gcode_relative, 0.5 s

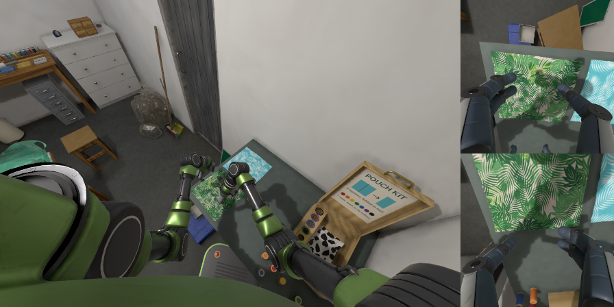R 403 95 118, 0 0 -100, 82 -57 0, 65, tips 0 -42 146, 12 40 146, -12 40 147. L 515 250 118, 0 0 -100, 82 -58 0, 66, tips 0 42 146, 12 -41 147, -12 -41 147. Base. Camera 104 18 976, 56 12 -82, 22 -98 0

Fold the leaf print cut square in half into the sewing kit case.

T1 G91 G1 X0.0 Y-0.4 Z0.0 A0.0 B0.0 C0.0 S65.6
T2 G91 G1 X0.0 Y-0.4 Z0.1 A0.0 B0.0 C0.0 S66.1
M100 (base) 0.0 0.0 0.8
